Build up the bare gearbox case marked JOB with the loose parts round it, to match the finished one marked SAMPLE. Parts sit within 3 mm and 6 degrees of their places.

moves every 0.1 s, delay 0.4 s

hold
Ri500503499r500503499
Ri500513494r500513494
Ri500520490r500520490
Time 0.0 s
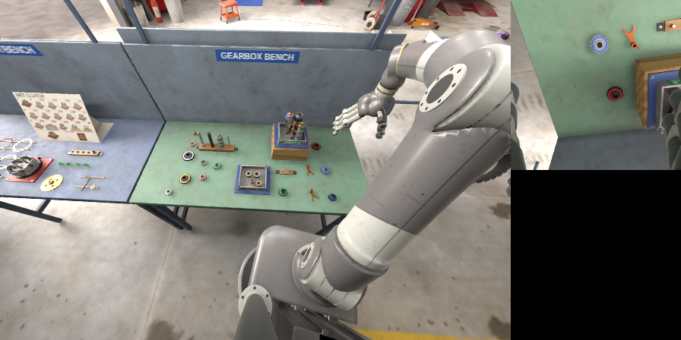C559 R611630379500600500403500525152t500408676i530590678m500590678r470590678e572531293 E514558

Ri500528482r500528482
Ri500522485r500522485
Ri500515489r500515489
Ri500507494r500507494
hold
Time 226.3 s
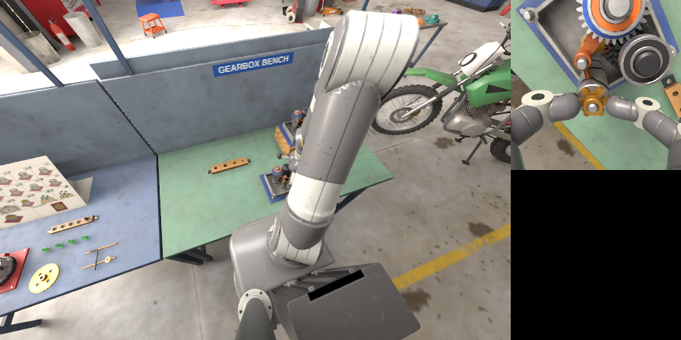C558 R550686359500600501529500596023t500473658i530594676m500520661r470605672e540529315 E481558

R500491500t500496500m500504500r500502499
R500484500t500495500m500505500
R498473500t500489502i500514493m500513500r500510493
R495463500t500488509i500520489m500520512r500510493
R486461500t500484517i500517490m500515514r500515488
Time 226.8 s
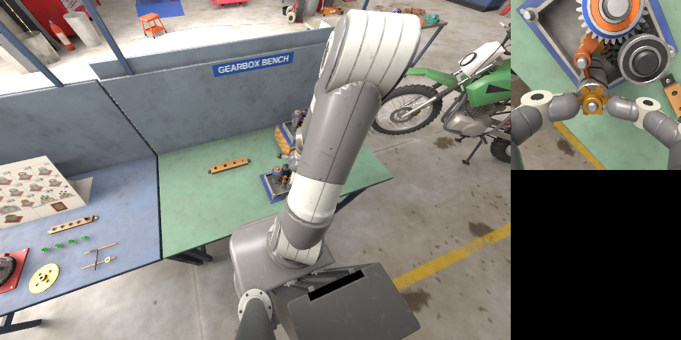C558 R550684359500600501529499596026t500472658i530594676m500521661r470604672e539528313 E481558

R477463500499500500500t500489513i500515490r500510492
R469466501i500511492m500506506r500509492
R466468502t500497503i500509493m500504503r500506495
R466470501i500506495
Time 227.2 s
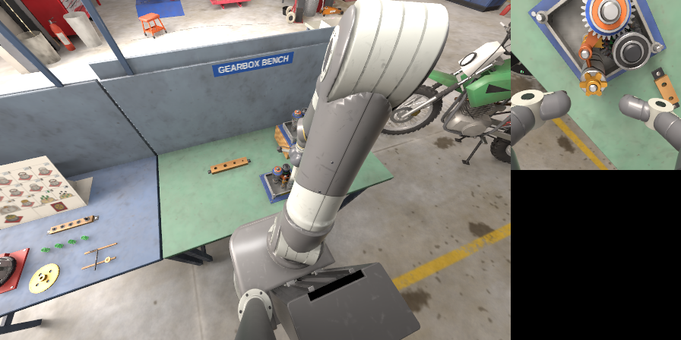C558 R548669359500600501529499596058t500459667i530611667m500540671r470615665e535522300 E481558

R469473501t500502498
R476480501t500501499
R485487501t500501499
R493493501
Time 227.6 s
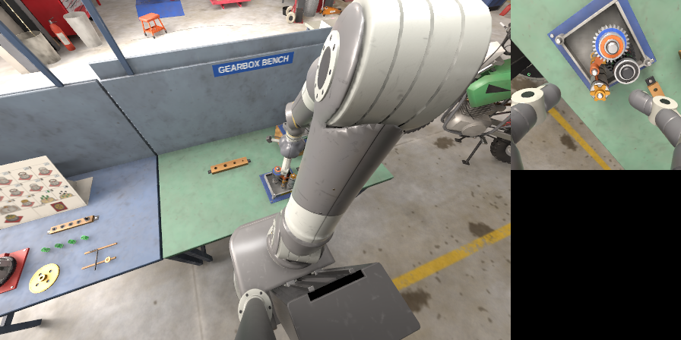C558 R534655359500600501529499596072t500451676i530622659m500546677r470624657e530519286 E481558

hold
R500500500499500500500
hold
hold
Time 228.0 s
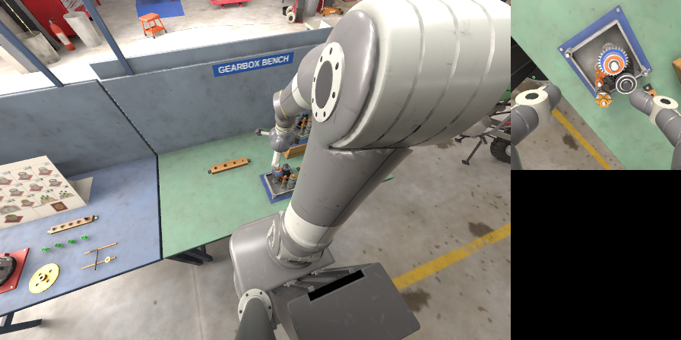C558 R526648360500600501529499596070t500452674i530625657m500546677r470625657e528518282 E481558

hold
hold
hold
hold
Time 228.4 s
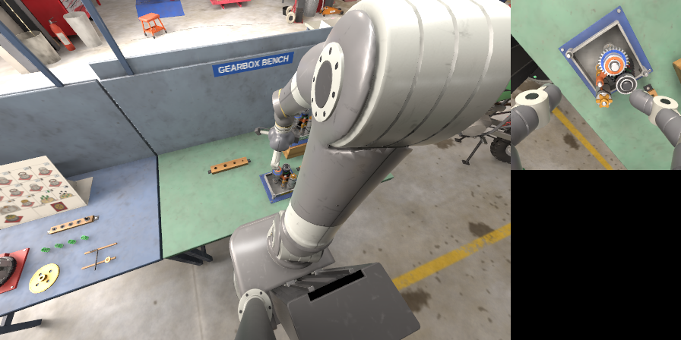C558 R526648360500600500529500596070t500452674i530625657m500546677r470625657e528518282 E481558

hold
hold
hold
hold
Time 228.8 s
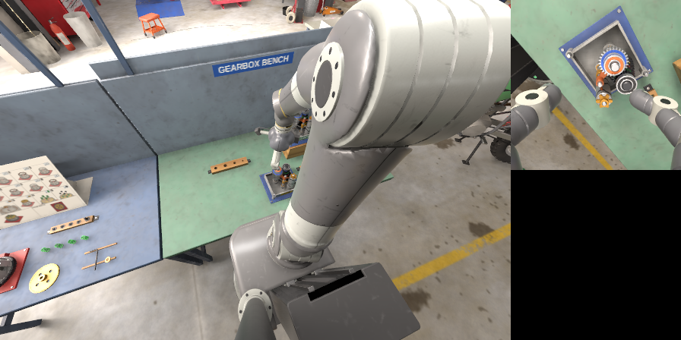C558 R526648360500600500529500596070t500452674i530625657m500546677r470625657e528518282 E481558

hold
hold
hold
hold
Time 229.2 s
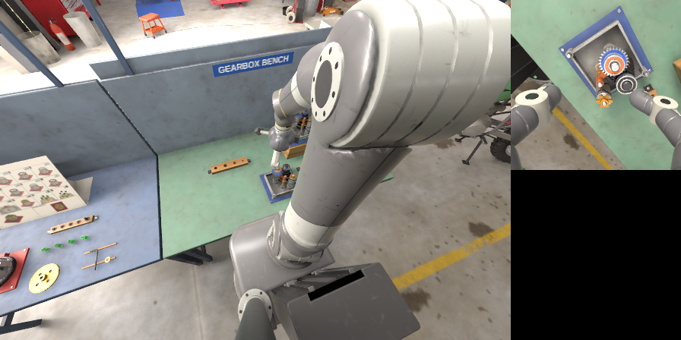C558 R526648360500600500529500596070t500452674i530625657m500546677r470625657e528518282 E481558

done
